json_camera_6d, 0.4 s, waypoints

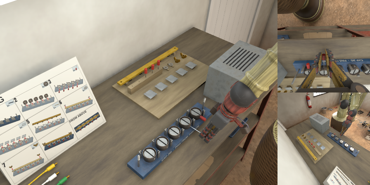R 263 164 1074, -21 58 79, -68 49 -54, 12. Base. Camera 1740, 0 -74 -67
{"arm": {"position": [0.263, 0.164, 1.074], "rotation": [0.698, 0.655, -0.289, -0.683, 0.490, -0.541], "gripper": 0.012}, "base": [0.000, 0.000, 0.000]}

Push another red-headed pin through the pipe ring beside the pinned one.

{"arm": {"position": [0.255, 0.159, 1.079], "rotation": [0.698, 0.655, -0.288, -0.683, 0.490, -0.542], "gripper": 0.007}, "base": [0.000, 0.000, 0.000]}
